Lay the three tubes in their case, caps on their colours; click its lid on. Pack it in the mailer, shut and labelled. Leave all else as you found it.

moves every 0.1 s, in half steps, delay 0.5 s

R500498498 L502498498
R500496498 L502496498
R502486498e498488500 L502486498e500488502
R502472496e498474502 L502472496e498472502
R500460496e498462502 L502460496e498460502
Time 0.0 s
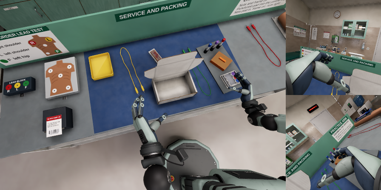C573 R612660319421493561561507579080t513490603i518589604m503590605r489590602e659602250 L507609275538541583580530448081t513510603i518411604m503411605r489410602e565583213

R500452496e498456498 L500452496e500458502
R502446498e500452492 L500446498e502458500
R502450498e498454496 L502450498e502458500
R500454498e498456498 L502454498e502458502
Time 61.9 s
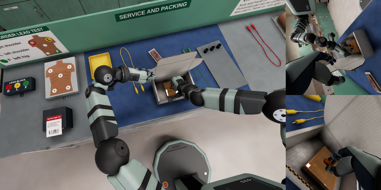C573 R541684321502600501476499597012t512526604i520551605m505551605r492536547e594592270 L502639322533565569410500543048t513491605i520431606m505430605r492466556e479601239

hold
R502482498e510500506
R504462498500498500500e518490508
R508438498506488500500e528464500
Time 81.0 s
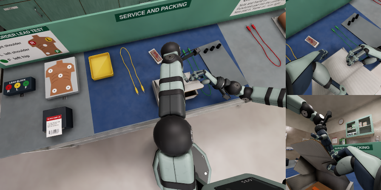C573 R559660321407535487468442575002t511530604i520544605m505546604r492536547e659623281 L546650322551571451515437424081t513530589i518390590m504390591r490390588e517584252

L520516488t500502498m500499500
L510514486502500500500
L504514486504500500500i500499500m500500499
L504514486508500500500
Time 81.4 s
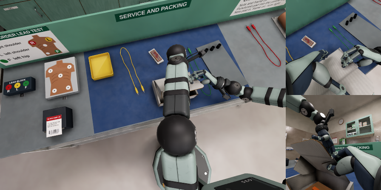C573 R559660321407535487468442575002t511530604i520544605m505546604r492536547e659623281 L553652321551571451515437424081t512527593i518392591m503392593r490391590e520584253

L504512486512500502500
L506512484516500504500
L506514484518500504500t500500501
Ri498493496m499485490 L506516484520500504500
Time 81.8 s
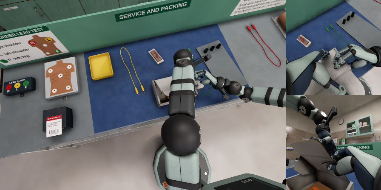C573 R559660321407535487468442575002t511530604i520544605m505546604r492536547e659623281 L558656319551571452516437424081t513529591i518393591m503391593r490391590e521584253

L504518486520500504500
L502518488520500504500r500502501
Rt507526488i499496498 L502518492518500504500
L502520494516500504500t497499501
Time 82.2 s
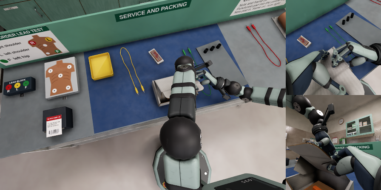C573 R559661321407536487467442575002t510530604i520543605m505546604r492536547e659623281 L559659317550576458517444419081t513529591i518392592m503392593r490391590e520580250

Rt508527488i500497499 L502520496516500504500t496499501
L500520498514500502500t495499501
L498520500512500502500t495498501
Rt509528487i499497499 L496518500512500502500
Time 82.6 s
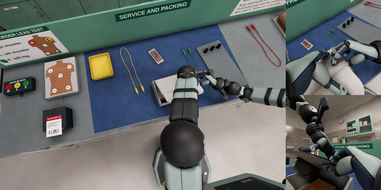C573 R559662321408536487467443575002t509528604i519541603m506545603r492536547e659624281 L559662316548582469519457412081t515530591i518392592m503392593r490391589e520576248

L496512504516500504500r499502501
L494502508522500506500t495498501r498502501
L492496510530500506500
L492490510536500506500r499500500
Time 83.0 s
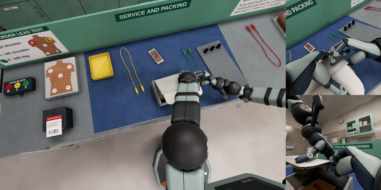C573 R559662321408536487467443575002t509528604i519541603m506545603r492536547e658624281 L559665317546586479520467408081t514530591i518392592m503392593r490391589e520575247

L492486510536502508500t495497502r501499500
L494484510536504508500
L496484510538508508500r501499500
L498484508538510506500
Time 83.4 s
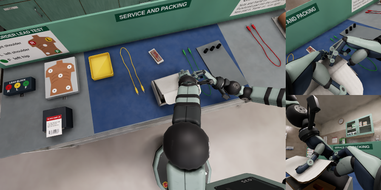C573 R559661321407536487467442575002t509529604i519541604m506545603r492536547e658624281 L559666319543589489520479404081t514530591i518392592m503392593r489392590e521574247

Ri498494497m498484490 L500484508538510506500
L500484506538510504500
L500484504538510504500
Rt508525488 L498486504534510504500t499498501
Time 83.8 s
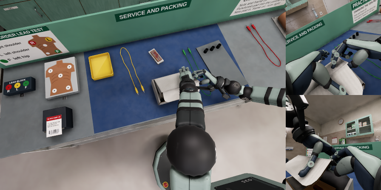C573 R559660322407535488468442575002t510529604i520542604m506545603r492536547e658624281 L558663321539591511519504402081t512529591i518392592m503392593r489392590e522571245

L498488502528508502500
L498490502524506500500t499497502
Lt499497502
L496498502506500500500
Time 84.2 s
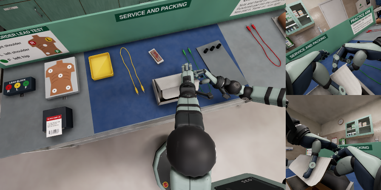C573 R559660322407535488468442575002t511530604i519543605m505545603r492536547e658623281 L559659323537587532510530405081t511529591i518392592m503392593r490391590e521571245

hold
L498498502
L498500504498500500500
R498510490500498498500 L496512508484498500500
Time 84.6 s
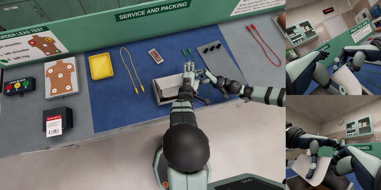C573 R559660322407535488468442575002t511530604i519544605m505545603r492536547e658623281 L559657324539580547504549413081t512529591i518392592m503392593r490391590e520574247

R500512486 L494520510472496498500t499497503
R500516484504498500500 L496516506486498500500
R500520482506498500500 L500508500512504502500
R500524478506498500500 L502506498526508502500t498497502
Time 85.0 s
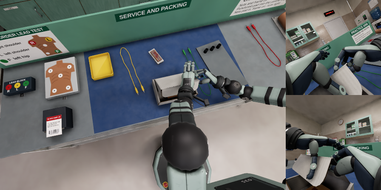C573 R559660322407535488468441575002t511530604i519544605m505545603r492536547e658623281 L559657324539579548504551414081t512530591i518392592m503392593r490391590e520574247

R500528478508498500500 L502504496530508500500
R500530476508496500500 L500504496528506500500t498497501
R500534476508496498500 L500506496526506500500
R500536478508498498500 L500508498524506500500
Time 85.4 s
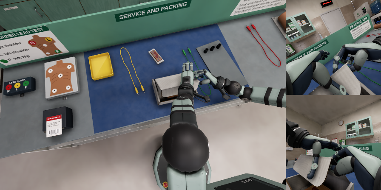C573 R559660321407534489469439573002t511530604i519544605m505546603r492536547e658624281 L559660324538584538506539408081t513529592i518392592m503392593r490391590e520574247

R498536478506498498500 L498510498522506500500t496497502
R498536480506498498500t507522489i498490496 L498508500520506500500t496496502
R498534482504496498500 L498506500518506500500
R500532484502496496500 L498504502514506500500t496496502
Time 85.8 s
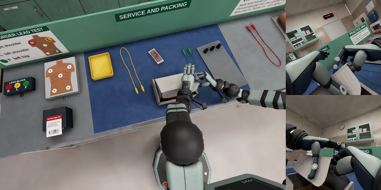C573 R560663319406533492471433568002t511531603i519545605m506547604r492536547e657628281 L560661322540576551501555417081t514529591i518392592m503392593r490391590e520579250

R500528484 L498502504510504500500
hold
R498524486 L496496506504502500500
R498522486 Lt496496503
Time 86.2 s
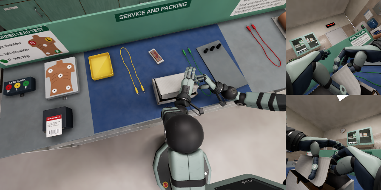C573 R560666318405532495472427562002t511532603i520545605m506548604r492536547e656632281 L561663320542568560498567425081t514530591i518392592m503392593r490391590e523587254

hold
hold
hold
R498522486 L500494496t496496502e494502500
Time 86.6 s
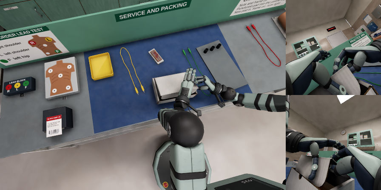C573 R560667317405531496472425560002t511532603i520545605m506549604r492536547e655634280 L561664320544564563497571430081t513530590i518392592m503392593r490391590e526592256

R498524486496496496500 L500492482e486502500
R498522488498498496500 L498484466e476496498
Ri498492497m498480488 L494478456496500502500e470482490
R500514490498498496500 L492484460484496502500t502501499e468452476
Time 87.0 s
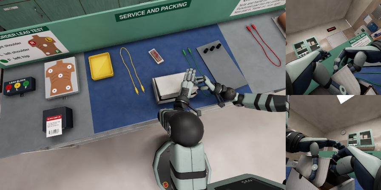C573 R560667317405531496473425560002t511532603i520545605m506549604r492536547e655634280 L561664320544564563497571430081t513529591i518392592m503392593r490391590e526592257

R500514490498498496500 L492496468472492504500t503503498e474426462
L490502470466490506500e480418454
R500514492t509524489i499494497m498480487 L490504472464490506500t502502499e484430454
L488506476464488508500
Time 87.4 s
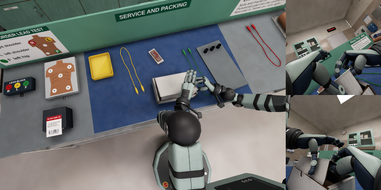C573 R560669317405531495472425559002t510531603i519543605m506548604r492536547e655635280 L561663316544564563496572430081t509527593i518392592m503392593r490391590e524592256

L486508476462488508500
L484510474456486510500
L482512470450482510500
L484512474458484510500
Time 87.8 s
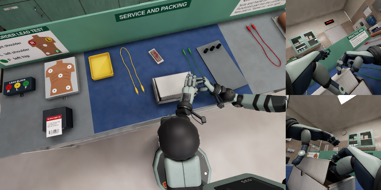C573 R560669316405531495472424559002t510530603i519543605m505548604r492536547e655635280 L560661310539573555498561421081t511528592i518392592m503392593r490391590e518578249

L488514478470488506500
L494518484484494504500
R498514494498498496500 L498520488
L500520490
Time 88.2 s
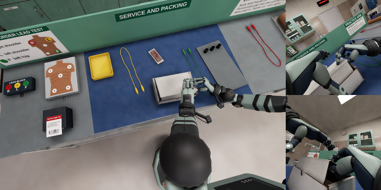C573 R560669316405531495472424559002t510530603i519543604m506548603r492536547e655636280 L556664303530590532504533406081t513529591i518392592m503392593r490391590e519567241

R500516492498500496500t507518493i499497499m498485492 L500518490
R500514494t502505499i500499500m499495498 L500510494
R500512494t500499500i500501500m500501500
R500508496
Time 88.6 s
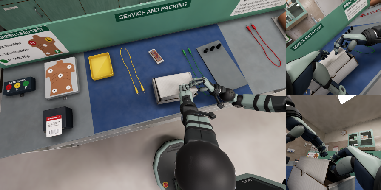C573 R560669316405531495472424559002t510530603i519543604m506548603r492536547e655636280 L554667298523596513512511401081t513529591i518392592m503392593r490391590e524564238

R502506498t500499500m500501500
R504502498i500501500m500501500
R508500500t501498499i500503499m500503499
R520500502t502496499i500509499m500506500r500499503
